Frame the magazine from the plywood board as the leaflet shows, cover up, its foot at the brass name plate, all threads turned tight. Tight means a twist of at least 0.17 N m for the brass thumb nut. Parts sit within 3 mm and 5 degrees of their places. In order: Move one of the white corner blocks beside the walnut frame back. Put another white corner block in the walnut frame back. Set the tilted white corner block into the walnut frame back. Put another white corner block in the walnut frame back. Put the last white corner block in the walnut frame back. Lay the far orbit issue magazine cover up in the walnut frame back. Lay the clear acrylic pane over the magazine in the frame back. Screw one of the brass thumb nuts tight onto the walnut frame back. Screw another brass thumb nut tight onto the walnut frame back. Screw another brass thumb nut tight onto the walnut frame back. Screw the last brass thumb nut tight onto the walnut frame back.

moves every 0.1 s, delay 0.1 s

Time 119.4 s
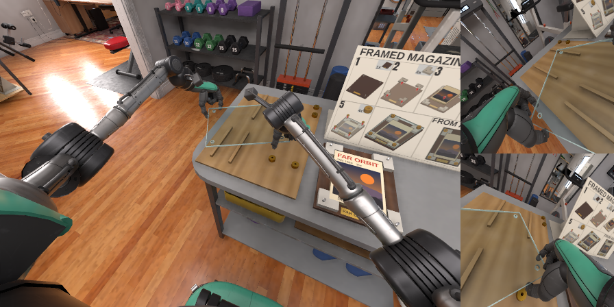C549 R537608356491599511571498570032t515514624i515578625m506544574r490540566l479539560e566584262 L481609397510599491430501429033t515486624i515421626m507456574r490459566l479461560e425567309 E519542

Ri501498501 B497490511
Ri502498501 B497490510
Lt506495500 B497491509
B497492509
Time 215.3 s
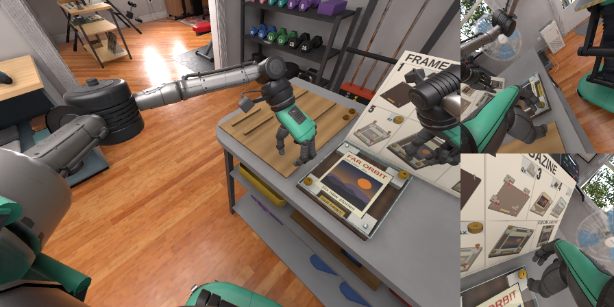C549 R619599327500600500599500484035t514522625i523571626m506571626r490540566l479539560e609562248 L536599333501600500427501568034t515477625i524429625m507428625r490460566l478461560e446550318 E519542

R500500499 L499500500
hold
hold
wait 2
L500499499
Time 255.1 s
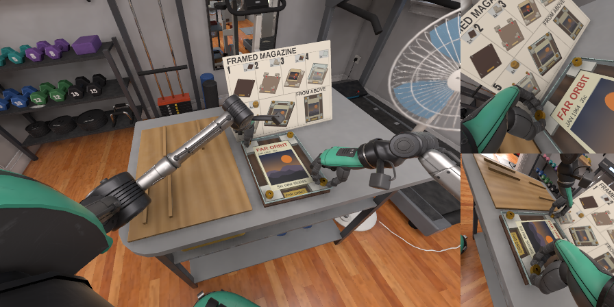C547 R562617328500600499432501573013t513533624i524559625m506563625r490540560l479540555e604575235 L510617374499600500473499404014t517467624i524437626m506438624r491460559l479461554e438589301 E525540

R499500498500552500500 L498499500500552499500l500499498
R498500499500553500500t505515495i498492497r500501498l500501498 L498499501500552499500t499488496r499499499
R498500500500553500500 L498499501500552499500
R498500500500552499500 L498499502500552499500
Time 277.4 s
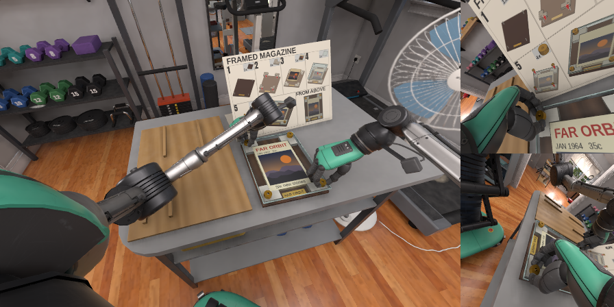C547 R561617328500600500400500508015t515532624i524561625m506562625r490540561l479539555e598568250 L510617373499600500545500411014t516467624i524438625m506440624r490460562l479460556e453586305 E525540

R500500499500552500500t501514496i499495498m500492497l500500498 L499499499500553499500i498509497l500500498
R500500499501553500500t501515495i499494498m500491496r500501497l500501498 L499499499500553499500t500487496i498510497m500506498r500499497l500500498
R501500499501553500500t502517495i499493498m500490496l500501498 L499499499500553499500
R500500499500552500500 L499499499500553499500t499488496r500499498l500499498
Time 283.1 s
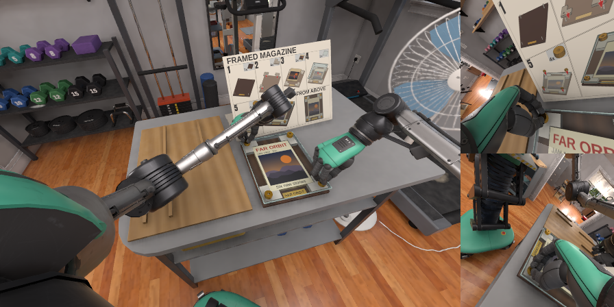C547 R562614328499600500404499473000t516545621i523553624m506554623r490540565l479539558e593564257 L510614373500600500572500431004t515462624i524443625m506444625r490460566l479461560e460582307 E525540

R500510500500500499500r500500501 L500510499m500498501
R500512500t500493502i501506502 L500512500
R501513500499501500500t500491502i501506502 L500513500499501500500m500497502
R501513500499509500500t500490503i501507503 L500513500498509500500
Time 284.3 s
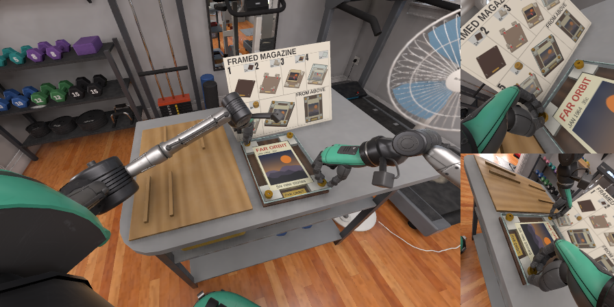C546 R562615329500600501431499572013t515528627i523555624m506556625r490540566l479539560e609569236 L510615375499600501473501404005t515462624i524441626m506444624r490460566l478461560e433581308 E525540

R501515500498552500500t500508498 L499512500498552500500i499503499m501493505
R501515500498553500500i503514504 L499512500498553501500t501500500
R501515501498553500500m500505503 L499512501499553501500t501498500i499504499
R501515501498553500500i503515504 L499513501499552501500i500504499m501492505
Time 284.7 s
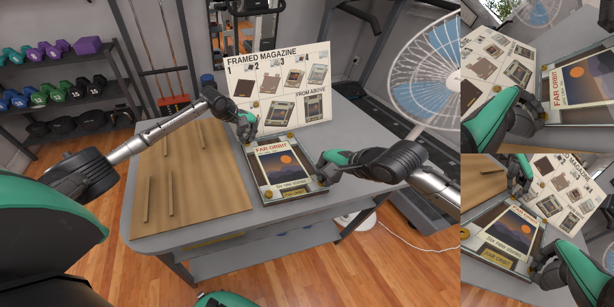C546 R562614329500600502497498600005t515536625i523555625m507557625r490540566l479539560e608573231 L510615375500600501415500447008t514465625i524441626m506444625r490460566l478461560e425575309 E525540

R501515501498553500500 L499513502498552501500
R502515501497553500500i503516503e466518527 L499513502498553501500i500505499
R502515502497552500500i503516503m500505503e464514530 L499513502498552501500i499505499m501491505
R502515502497544500500i503516503m500505503e466510526 L499513502499544501500m501490505
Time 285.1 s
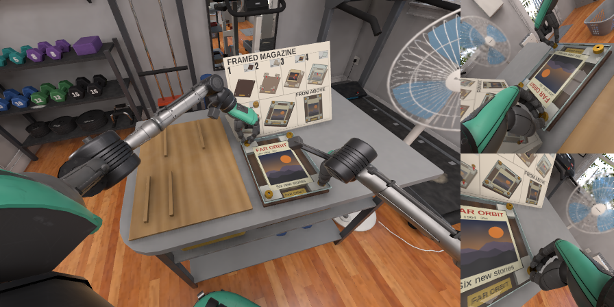C546 R561614329499600502565499576005t515536625i524556625m506557625r490540566l479539560e598581240 L510615375501600501401501517005t514464625i524442626m506445625r490460566l478461560e436571315 E525540

R502514501497534500500e472508518 L498513502499533502500
R502514500497520500500i503516503 L498513502499519502500m500488505
Ri501509502m500505503 L498513502499508502500i499505498
R500513498498502501500i498491499 L497513502500503502500m500487505
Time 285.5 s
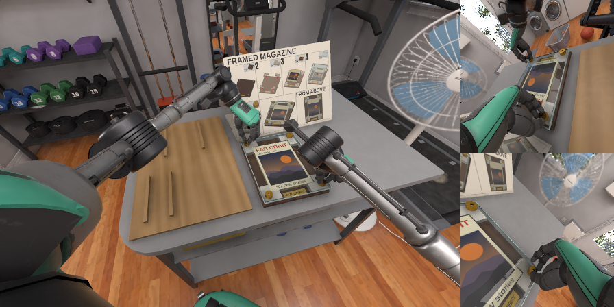C546 R562615330501600502590499544013t515536625i526570628m506557624r490540566l479539560e586583248 L510615375502600500416502554005t514464625i524442626m506445625r490460566l478461560e451564320 E525540

Ri498488498m500506505
Ri498490498 Li499506498m501486505
Rm500506505 Lm501486505
Rt501501500i500498499 Li499507498m501485505
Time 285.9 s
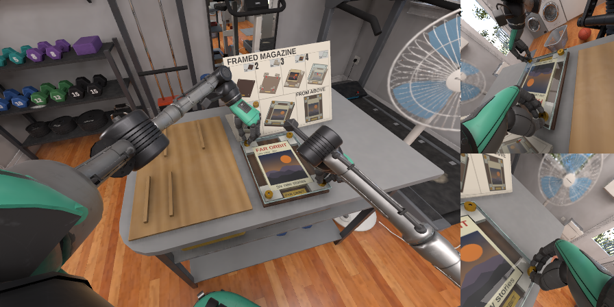C546 R561615330500600502590499544007t515536625i524558626m506557624r490540566l479539560e586583249 L510615375502600500417501555006t514464625i524441626m506445625r490460566l478461560e452563320 E525540

hold
L498512501i499508498m501485505
R501508498m500507505 L498508501
R501504498 L498503501i499508497
R501501498m500507505 L497500501i499508497
R501499498499499500500 L498498500500499502500i499509497
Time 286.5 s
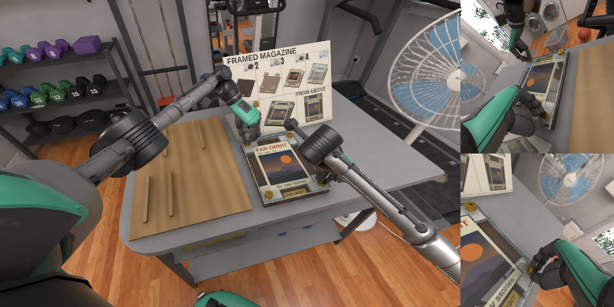C546 R561614329500600501590499544006t515537625i524557625m506557625r490540566l479539560e586583248 L510615375501600500417501555008t514464625i524441626m506441625r490460566l478461560e452563320 E525540

R501499498499492500500 L499498500500491501500i498511496m500490504
R501500499500481500500 L500499499500480500500i500499500m499505499
R501501499500466501500m500503501 L499500498500466500500i501494502m499511496
R501501499500455501500m500497498e536489472 L499500498500455500500m500510496
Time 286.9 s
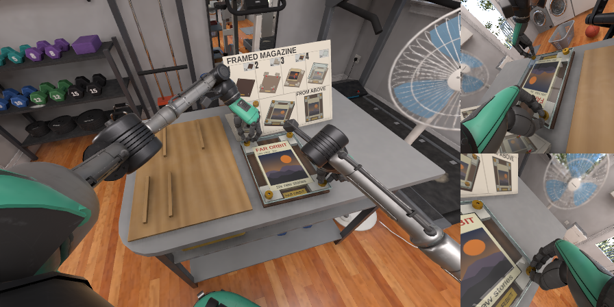C547 R561613328500600500580500559009t515537625i524557625m506563629r490540566l479539560e592582243 L509614375500600500408500538008t515464625i523448624m506434629r490460566l478461560e441568317 E525540

R501500498500449501500m500494496 L499500497500449500500i500497501m500506498
R501499498500447501500 L500500497500448499500
R501499499500447501500 L501500497500448499500
R500499500501447501500m500496498 L501500498500448499500
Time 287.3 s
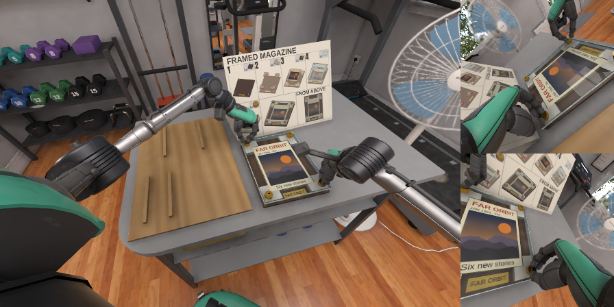C546 R562614328500600499531501595007t516537625i524557625m506561627r490540566l479539560e602578235 L509614374499600500403499477006t515464625i524443625m506442626r490460566l478461560e428572311 E525540

R500499500501448501500 L501501498500448500500
R501499500501448501500m500499500 L501501499499448500500
R502499501500448501500 L501501500500448500500
R501500501500448502500 L501501500500447500500
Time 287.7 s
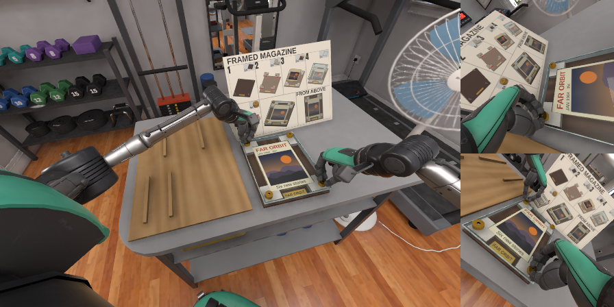C546 R562614328501600499458501591005t515537625i524557625m506557625r490540566l479539560e609571231 L509614374500600499443499418006t515464625i524443625m506443626r490460566l478461560e425575308 E525540

R500499501500448502500 L501501500500447501500
R500499501500447501500 L501500501499447501500
R499499501500447501500 L501500501499447501500e550505506
R499499501500449501500 L501501500499449502500
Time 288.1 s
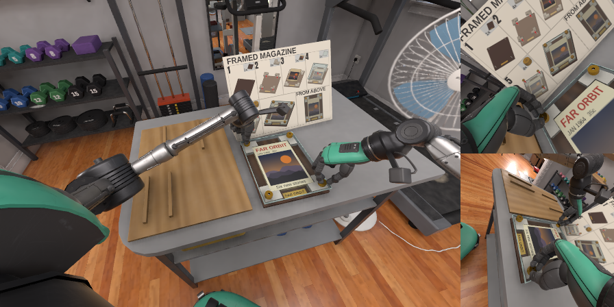C546 R562614328501600500408501539005t515537625i524557625m506557625r490540566l479539560e605569241 L509614374501600500513500401006t515464625i524443625m506443626r490460566l478461560e438581308 E525540

R499499501499457500500 L500500499499457502500
R499499500499467500500 L501500499499467502500
R498499499499481500500 L500500499500481502500
R499499499 L500500499500492501500
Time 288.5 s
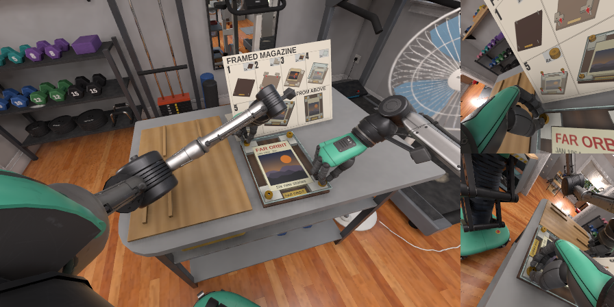C547 R562613328500600500402500479005t515537625i524557625m506557625r490540566l479539560e595564255 L510613374501600500568500427006t515464625i524443625m506443626r490460566l478461560e456581309 E525540

hold
hold
R501501500 L501501499
R501502501 L501502499
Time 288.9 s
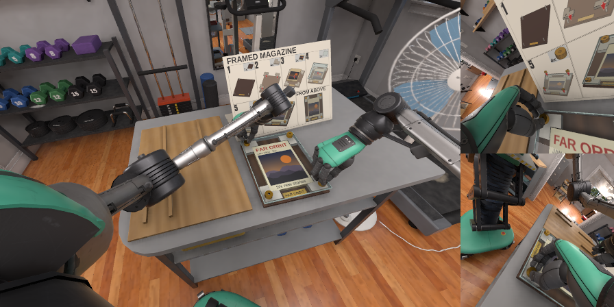C547 R562613328500600500404499473005t515537625i524557625m506557625r490540566l479539560e594564257 L510613374500600500573500432006t515464625i524443625m506443626r490460566l478461560e458580309 E525540

R501504500 L501504499
R500505500 L500506499
R500507500m500501500 L500508499
R500510500 L500510499
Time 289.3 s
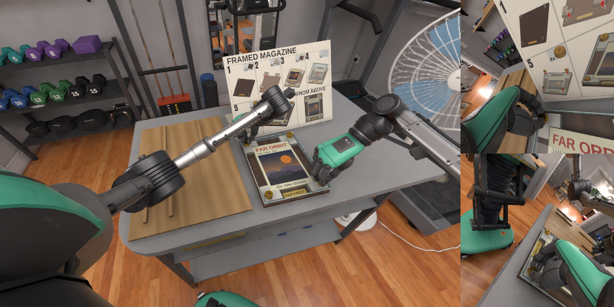C546 R562614329499600500404499473005t515537625i524557625m506556625r490540566l479539560e593564257 L510614374500600501573501432006t515464625i524443625m506443625r490460566l478461560e458581309 E525540

R501511500t499499500 L500512499m500499501
R501511500500501499500m500503502 L501513500498502500500
R501512500499509499500 L500513500498510500500t501500500m500498502
R501511501499520500500m500504503e514508483 L500512500499520501500
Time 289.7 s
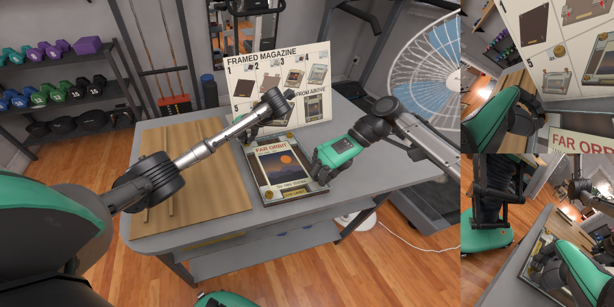C546 R562615329500600502403500475005t515536624i524557625m506555623r490540566l479539560e594565258 L510615375500600501571500430005t515463624i524443625m506444624r490460566l478461560e459581310 E525540

R502512501498534500500m500505504e523511471 L500512499499534501500
R503512501498545500500t501500500m500505504 L500512500499545501500m501496503e452502497
R503512500499552500500t502500500m500505504 L499512500499551501500t498502500e447497496
R503512500499553500500t504500500m500505504 L498512500499553501500t497504500m501493504e449493495
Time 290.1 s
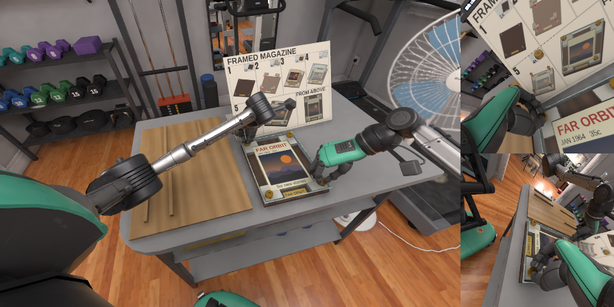C546 R562615329500600501403500524005t512536624i524557625m506556624r490540566l479539560e602568248 L510615375500600501529501404002t518461624i524442625m506446623r490460566l478461560e446582310 E525540

R503512500499553501500 L498512500498553501500t495504501m501492504e454490495
R504513500498553501500t504499500m500505504 L497512501499553501500t494505501i500501500m501491505
R504513499498553500500t503500500m500504503e504510479 L497512501499553500500t495505501m500493504
R504513499498553500500t501506498i499497499m500499500r500500499l500500499 L497511502499553500500t497498500i499504499m500499502r500500498l500500499
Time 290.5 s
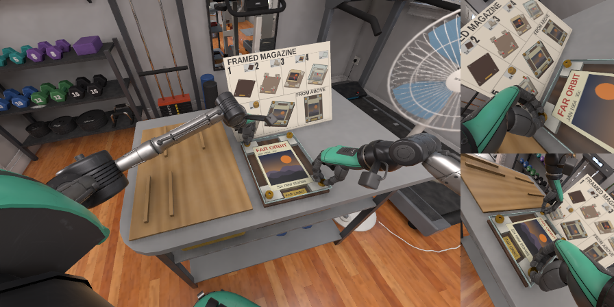C546 R561615329499600502445498583006t516536624i524557625m506558624r490540566l479539560e610569234 L510615374500600501456501410001t518460623i524441626m506448623r490460566l478461560e429578309 E525540

R504513499498554500500t500514496i498494498m499494499r500500497l500500497 L497511503499552501500t499493498i499507498m500500501r500500497l501500497
R504513500497554500500t501520492i498490496m499489496l501500497 L497511504499552501500m500501500r500500497
R505513500497554500500t503525489i498490496m498485495r500500497l501501497 L497511506500552500500t497496498i499505498m500499500r500500497l501499497
R504513501498554500500t502518492i499495498m499492497r500500497l501501497 L498511506500553500500t496498499i499503499m500497501r500500497
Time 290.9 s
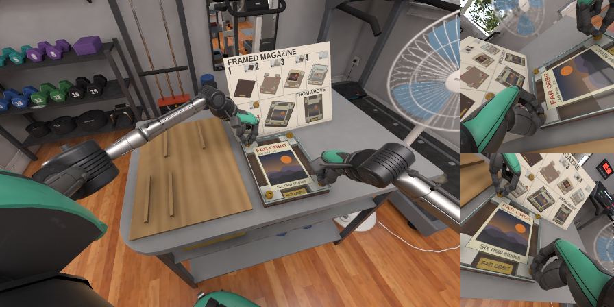C546 R561615329499600501515499599000t516542622i523551623m506553622r490540563l479539557e606576233 L510616374500600500407500463000t520460623i524443625m506450623r490460563l479461557e425572311 E525540

R503512502498554500500t502514494i499497499m500499500r500500497e467518527 L498510507500553501500t495500500m500496502r500500497l500500498
R503512502498552499500t502508497i500500501m501502501r500500497l500500498e464514530 L499510506500552501500l500500498
R502511502498544499500t502504499i501503502m501503502r500501497l500500498e467510526 L499510506500544501500t494498500m500498502r500499498
R502511502498534499500t502502500l500500498 L499511505500533501500r500499498l500499498
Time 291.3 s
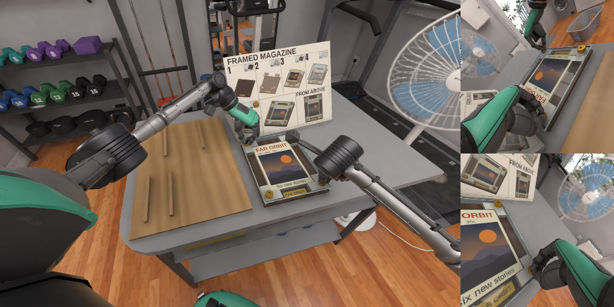C546 R561615329499600502577499564000t514543622i522548622m506552622r490540560l479540554e594582243 L510615375500600500406500534000t521460623i524441626m506449623r490460560l479460554e440568318 E525540

R502511502498520500500t502501500i501506503m500503502r500501498l500501498 L499511504500519501500m500498501
Rt502499501i501506503m500503502r500501499l500501499 L499511504500508501500t493500500r500499499l500499499
R501511502498502500500t502498501i501507503m500503502r500501501l500500501 Lt493501500i500503499m501496501l500500501
Rt502498501m500504502r500500502l500499502 L499511504500501501500t493502500r500500501
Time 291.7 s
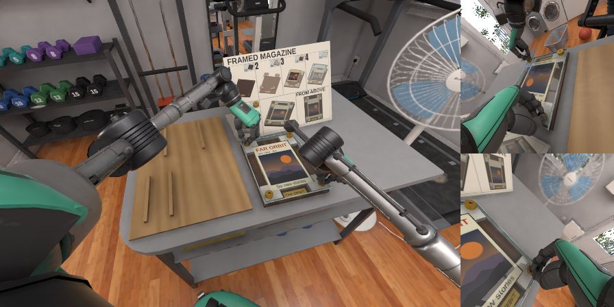C546 R561615329500600502590500544000t513542623i522548622m506553623r490541557l478541552e587584249 L510615375501600500416501554000t521460623i524441626m506449623r490459558l478459553e451563321 E525540

Rt502497501r500500503l501499503 Lt495503501m500497502r500500503l501501502
Ri502508503r500499503l501500503 L499511503t495500500i499504499m500499501
Rr500499503 Lt496496499i499506499m500501501r499500500
Rt502496501l500500502 Lt496495498i499507498m500501500r499499498l500499498
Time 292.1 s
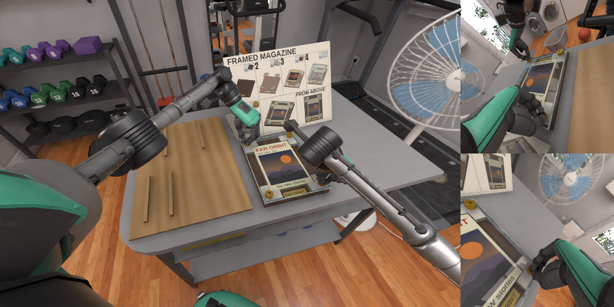C546 R561615329500600501590500544000t513541623i522549622m506553623r490541561l479540555e586584249 L510615375501600500416501555000t520460623i524441625m506448623r490459561l479460555e452563321 E525540

Rr500500502 Li499506498r500499497
R502507501l500499502 Lt496498499i499504499m500499501
R501502501t502499501i501507503m500503502l500500501 Lt496499500m500498501
R502499502499501500500t502503499i501505502m500501501r500500499l500500499
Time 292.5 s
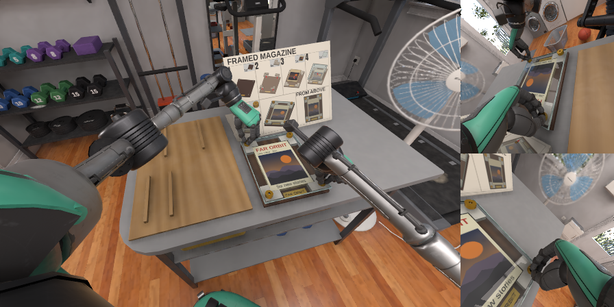C546 R561615329500600501590500544000t514539623i522549623m506554623r490541564l479539558e586584249 L510615375501600499416501555000t520460623i524442625m506448623r490458558l479459553e452563321 E525540

R502497502499499500500t501504499r500500497l500500498
R501497502500490500500t500496501i501506502m501502501r500500502l500500502 Lt496500500i499503499r500500501l500500501
R500499502500479500500i501504501r500500502l500500502 Lt496502500m500498501
R501501502500463500500m500502501e530492478 Lm500497501r500501502l500501502
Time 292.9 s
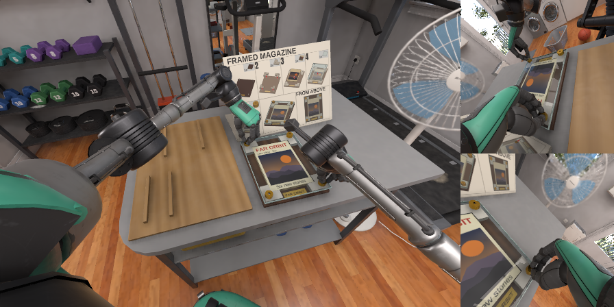C546 R561613329500600500586500552002t515539623i524556625m506556624r491540564l478539558e587583248 L510615375501600499416501555000t519460623i524441625m506448623r490458558l478459553e451563320 E525540

R501501502499450500500r500500502l500500501 Li500503499r500501502
R501501501500444501500 Lt497497500i499505499m500499501
R500501501500444501500 Lt498493498i499507498m500502500r500499499l500499499
R501500501500453501500 Lt498488495i498509497m500504498r500499498
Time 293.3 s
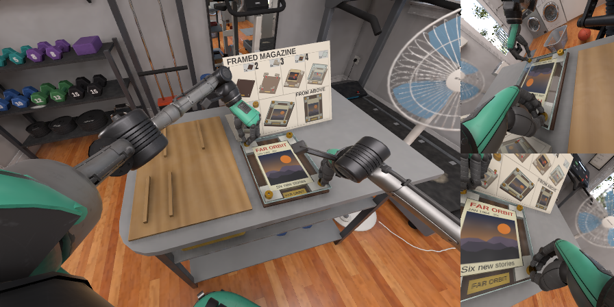C546 R561614329500600500533500594006t515536624i524558625m506557625r491540566l478540559e600579238 L510615375501600499416501555000t519460623i524441625m506448623r490459560l478460555e451563320 E525540

R501499502501464501500e518485487 Lt498491496i498508497m500503499r500499497l501499498
R501500503501480501500 Lt497495498i499506498m500499500l500499498
R501501502500492501500 Lt497496499m500497502r499499498l500499498
Lt497497499i499505499r499499498
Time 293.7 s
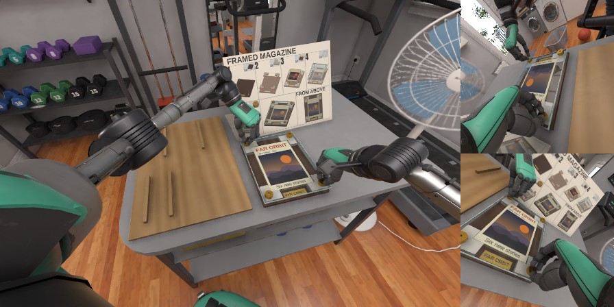C546 R561613328501600501490499600006t515536624i524558625m506557625r491540566l478540559e608574232 L510615375501600499416501555000t519459623i524441625m506450622r490458557l478458552e451563320 E525540

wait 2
Lt497498500
R501502503 Lt497499500i499504499m500498501
R501503504 Lt497500500r500500501l501501501
Lt497501500i499503499m500497501r500501502
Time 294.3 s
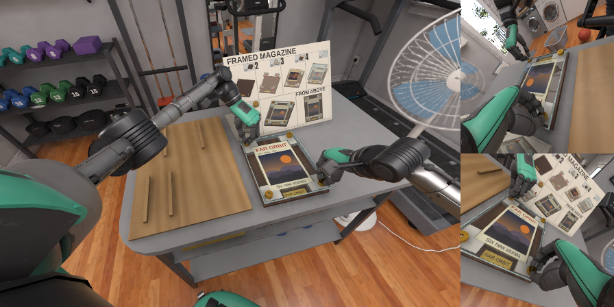C546 R562613328500600500490500599006t515536624i524558625m506557625r491540566l478540559e608574231 L510615375501600499416501555000t519459623i524441625m506449623r490457556l478458551e451563320 E525540

Lt497502500r500501503l501501502
Lr500501503l500501503
Lt497498500i499505499m500499501
R500502502 Lt498493498i498507498m500501500r500500499l501500500
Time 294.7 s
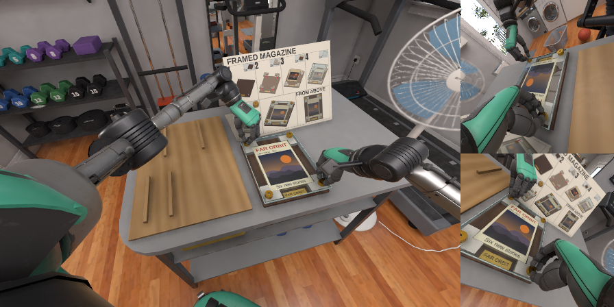C546 R562613329500600500490500600006t515536624i524558625m506557625r491540566l478540559e608574232 L510615375501600499416501555000t519460623i524441625m506448623r490458559l479459554e451563320 E525540

R500502503 Lt498489496i498509497m500503499r500499498l500499498
R500503503 Lt498491497i498508498m500502500r500499497
R500505503 Lt498494498i499507498m500499500l500499498
R500508502 Lt498497499i499505499m500497501r500499498
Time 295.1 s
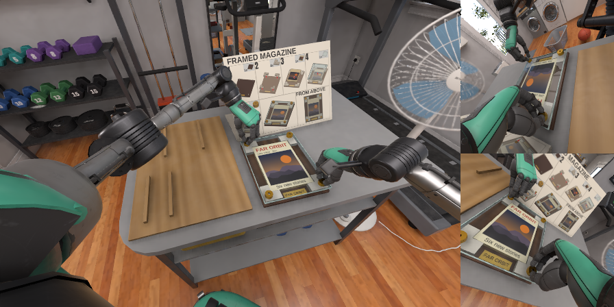C546 R562614329500600500490500600006t515536624i524558625m506557625r491540566l478540559e607574232 L510615375501600499416501555000t518459623i524441625m506450622r490458558l478459553e451563320 E525540

R500509502 Lt497500500i499504499
R501512501 Lt497501500i499503499m500497501r500500501l501500501
R501513501 Lt497502500r500501502l501501502
R501514501498503500500m501502502 Lr500501503l501501502
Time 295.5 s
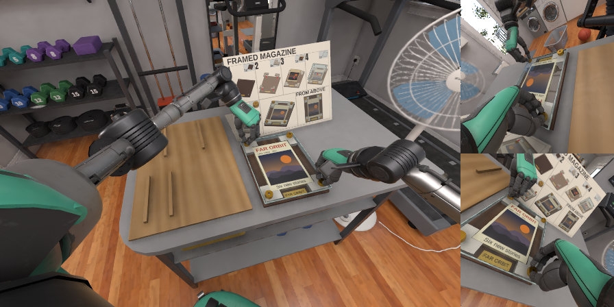C546 R562615330500600501490499599006t515536624i524558625m506556623r491540566l478540559e607574232 L510615375501600499416501555000t518460623i524441625m506448623r490457557l478458552e452563321 E525540

R501514501498512500500m501503503 Lt498499500i499504499m500499501r500501502l500501502
R500514500498525500500 Lt498494498i499506498m500501500l500500501
R500515500498540501500t501501500 Lt499488495i498509497m500504498r500500499l500500499
R500515501498551501500m500504504 Lt499488496m500504499r500499498l500499498
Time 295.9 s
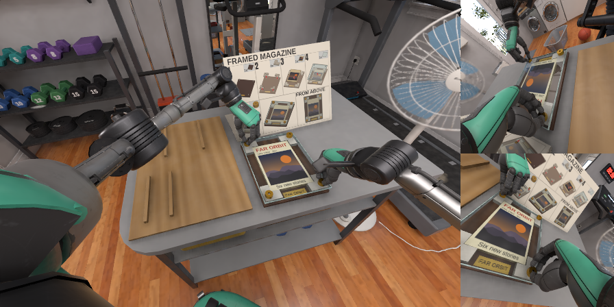C546 R562615330500600502507498600007t513535624i524558625m507556624r491540566l478540559e605576233 L510615375501600500416501555000t518460623i524442625m506448623r490458560l478460554e452563321 E525540

R499515501498557501500t504502501e463519527 Lt499489496m500502499r500499497
R499515500498556500500t505501501e460515530 Lt499491497i499508498m500499501l500499498
R499515500497546500500e464511526 Lt498494498i499507498m500498501
R499516499497534500500t506501500m499503504e472508518 Lt498497499i499506499m500497502r500499499
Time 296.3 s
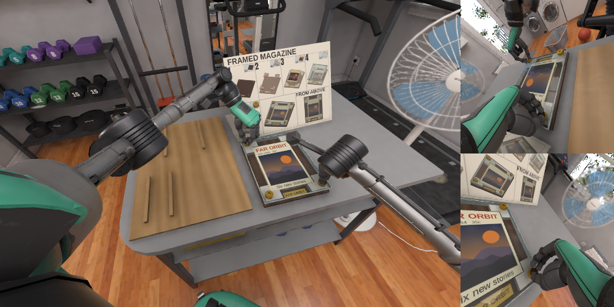C546 R562615331500600503572498569006t512536625i524558625m507557624r491540566l478540559e593583244 L510615375501600499416501555000t518459623i524441625m506451622r490457557l478459552e452563321 E525540

R500516498497519501500t506501500m499503504e484506508 Lt498499500i499504499m500497502
R500516498t506501500 Lt497501500m501497501r500500501l501500501
R500516497m499502504 Lt497502500i500503499r500501502l501501502
Lt497503501i500502500m500496502r500502503l501501503
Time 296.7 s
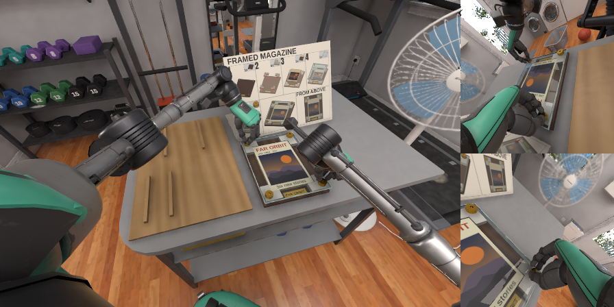C546 R562614331501600502590498544006t517537625i524558625m507558625r491540566l478540559e585583249 L510615375501600499416501555000t518459623i524441625m506449623r490457556l478458551e452563321 E525540

Rt499500500 Lt498501500i499503499m500498501r500501503
Rt497499500 Lt498497499i499505499m500499501r500500501
Lr499499498l500500499
Rt497499500m499502505 Lt498495498i499506498m500501500l500500498
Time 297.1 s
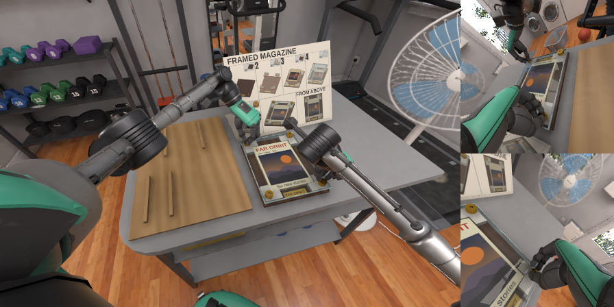C546 R562614332501600502590498544006t517537625i524558625m506558625r491540566l478540559e585583250 L510615375501600499416501555000t518460623i524442625m506448623r490458560l479459554e452563321 E525540

R500514496t498495500i500503500m499506505 L498509503i499505498m500500501r500500498
R499509496t498489499i500509500m499513504 L498504503t498502500i499500499m500494501r500501501l501500501
R500503496t499486499i500513500m499520503 L498498503t497512501i500492500m500485502r500500504l501502503
R501497497t500491500m498521503 L499492502t498518502i501488500m500482502r500501504l500501505
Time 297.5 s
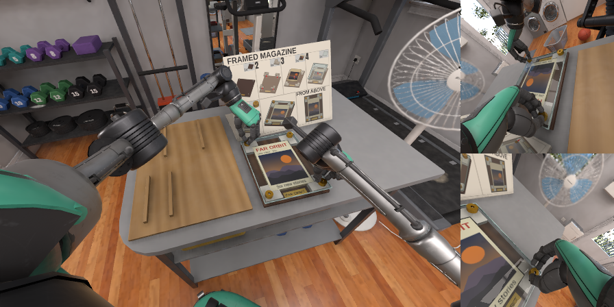C546 R561614331501600501590499544018t515529624i524564625m506561626r491540566l478540559e585583249 L510615374500600499416501555003t516460622i524440625m506446623r490458559l479459553e451563320 E525540

R502489499500501501500m499513500 L500484501501499501500i500489500m500484502
R500482500m501498497 L498474499502497500500i499494501m500493501r500500502l500500504
R501480498501500500500m502493497 L494470498503493499500t500503500i499499500r500500502l500500502
R506479496502498498500 L492475498505488498500r500500502
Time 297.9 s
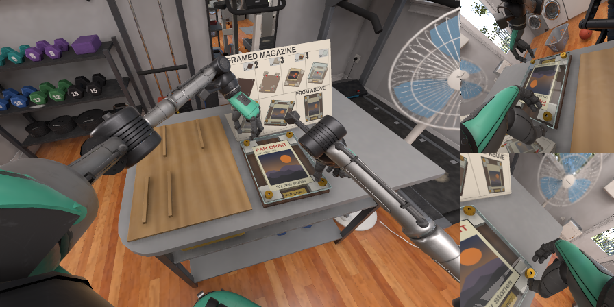C547 R561609330500600500590500543036t515522625i524571625m506576626r491540566l478540559e585583249 L509607375500600501415499552034t515477624i524428626m506428626r490459563l478461559e448562320 E525540

R514481493503496497500 L490483498506484498500r500500502
R520483491505495496500m500499500 L490488497506482497500l501500501
R522486490506494495500 L490489496506482496500
R523488489506494495500e525494479 L490489496506482496500r500501501
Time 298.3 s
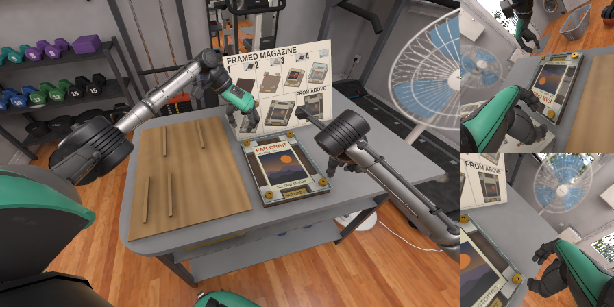C547 R567601327504600506587493548034t515522625i524571625m507572625r491540566l478540559e590581246 L505600374502599510405499531034t515478624i524429625m506428626r490459565l479461560e433564317 E525540

R523489489505493495500 L489490497506483496500
R523489489505493495500 L489491497506483495500e467497485
R524490489505494494500 L489492497506483494500
R524490489506494494500 L490490497506483494500
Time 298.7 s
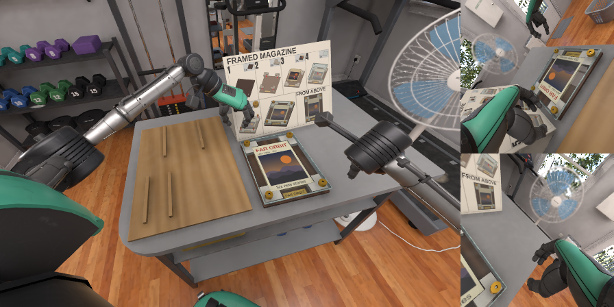C546 R577597323511598515581483556034t515522625i524571625m507572625r491540566l478540559e600579237 L501596374504598520400503507034t515478624i524429625m506428626r490460566l479461560e419565311 E525540

R523490489506494494500 L490491497506483494500
R523490489505494494500 L490491498506483493500
R523490489505494494500 L489491498505483493500
R523490489505494494500 L489491498505483493500
